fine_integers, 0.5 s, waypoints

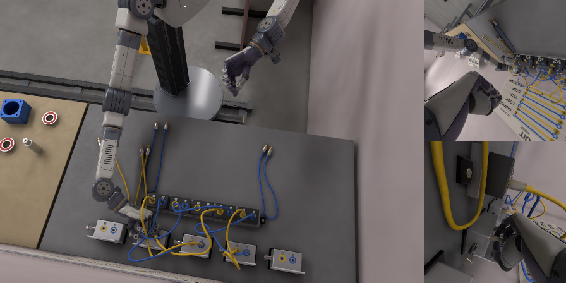R 590 -755 60, 72 -54 -43, 60 80 1, 0, tips 14 38 104, 19 59 108, 7 45 63, -10 43 56, -22 42 51. L 537 -246 333, 54 -84 4, 72 48 50, 0, tips 14 -46 122, 22 -51 126, 4 -49 125, -13 -51 122, -28 -53 109. Base. Camera 838 -680 1184, -26 28 -92, 75 67 -1
58960,-75545,6034,6558,19294,-3977,0,1407,3769,10450,1855,5896,10819,651,4479,6269,-996,4338,5564,-2178,4192,5065,53721,-24589,33349,10713,11111,-3786,0,1427,-4640,12223,2212,-5093,12580,374,-4871,12452,-1251,-5100,12190,-2758,-5308,10922,0,0,0

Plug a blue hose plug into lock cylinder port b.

58974,-75509,5969,6531,19429,-4035,0,1528,4245,10255,1951,5281,10627,651,4481,6261,-1006,4301,5565,-2101,4103,5138,53912,-24971,33180,10744,11138,-3778,53,1867,-6788,11145,1931,-3468,11856,489,-4356,12184,-1253,-5189,12189,-2750,-5305,10923,-4,-2,-3
